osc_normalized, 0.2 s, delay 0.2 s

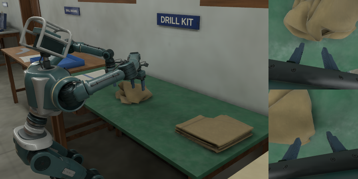R 557 -115 913, 12 3 -99, 24 -97 0, 71. L 502 83 904, 12 -7 -99, -49 -87 0, 49. Base. Camera -439 -1436 1519, 55 76 -35, 80 -60 -4

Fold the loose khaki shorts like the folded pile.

[0.016, 0.010, -0.135, -0.005, -0.010, -0.004, -0.24, 0.010, -0.025, -0.170, 0.000, 0.000, 0.000, 0.19, 0.000, 0.000, 0.000]
